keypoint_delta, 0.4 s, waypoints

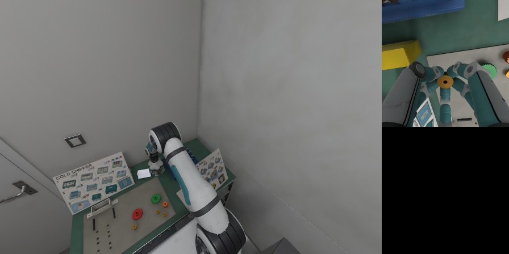R -256 879 585, 0 100 1, -49 0 -87, 19, tips 0 -18 146, 18 -6 146, 11 14 146, -11 14 146, -17 -5 146. Base. Camera 1033, 0 60 80, 100 0 0

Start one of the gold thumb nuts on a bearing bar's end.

R566472529490501488511501510t500511494i483505490m489487490r511487491l517504490 B500500500
